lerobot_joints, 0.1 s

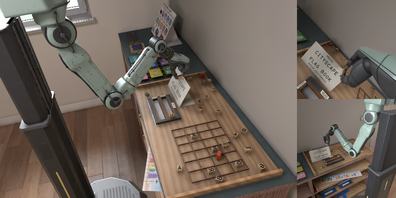R joints -17 15 116 -1 -93 2, 602 179 1049, 1 1 -100, 97 25 1, 12, tips 20 34 148, 21 76 150, 8 54 76, -14 51 68. Torso joints 754. Base. Camera 280 -1024 1802, 9 81 -58, 98 -19 -12
{"j1.pos": -17.4, "j2.pos": 14.6, "j3.pos": 115.8, "j4.pos": -1.4, "j5.pos": -92.7, "j6.pos": 2.3, "grip.pos": 10, "thumb_x.pos": 19.7, "thumb_y.pos": 34.1, "thumb_z.pos": 148.4, "index_x.pos": 21.1, "index_y.pos": 75.9, "index_z.pos": 150.3, "middle_x.pos": 8.5, "middle_y.pos": 53.8, "middle_z.pos": 76.3, "ring_x.pos": -13.5, "ring_y.pos": 51.3, "ring_z.pos": 67.7, "t1.pos": 753.8, "forward.pos": 0.0, "left.pos": 0.0, "turn_left.pos": 0.0}

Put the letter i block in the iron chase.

{"j1.pos": -16.1, "j2.pos": 8.2, "j3.pos": 121.3, "j4.pos": -4.4, "j5.pos": -92.6, "j6.pos": 5.5, "grip.pos": 0, "thumb_x.pos": 21.2, "thumb_y.pos": 45.5, "thumb_z.pos": 145.6, "index_x.pos": 22.7, "index_y.pos": 64.0, "index_z.pos": 147.1, "middle_x.pos": 8.4, "middle_y.pos": 53.3, "middle_z.pos": 76.7, "ring_x.pos": -13.5, "ring_y.pos": 51.4, "ring_z.pos": 67.6, "t1.pos": 753.7, "forward.pos": 0.0, "left.pos": 0.0, "turn_left.pos": 0.0}
